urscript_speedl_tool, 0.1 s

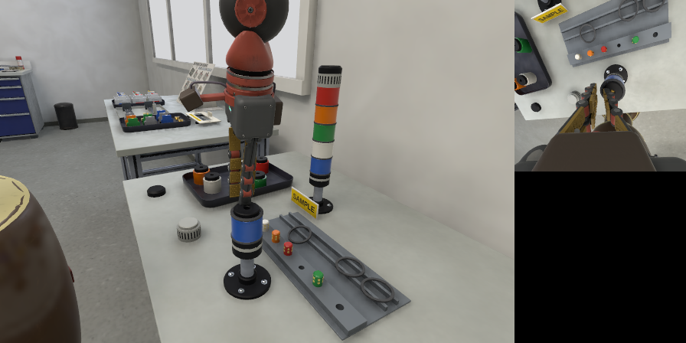R -22 224 449, -7 98 20, 27 21 -94, 13. Camera 405, 0 39 92, 100 -1 0

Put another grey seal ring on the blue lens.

speedl(in_tool([-0.003, 0.002, -0.006, 0.00, 0.00, 0.00]), a=5)
rq_move(225)
